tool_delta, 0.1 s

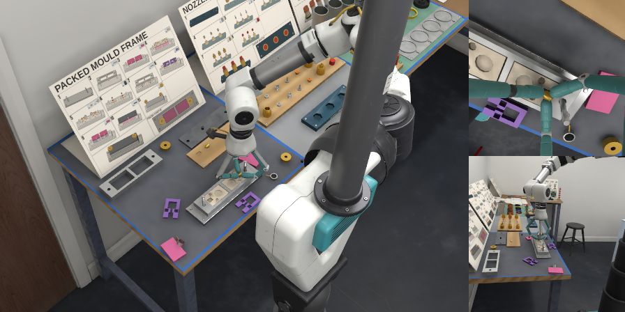R 21 1375 1032, -1 100 -1, 72 2 70, 10, tips 0 -11 167, 9 6 167, -11 5 168. Base. Camera 2182, 0 78 63, 100 -1 0

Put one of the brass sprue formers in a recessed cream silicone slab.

R500500500500500500490t500501499i496499498m504499498 B500500500
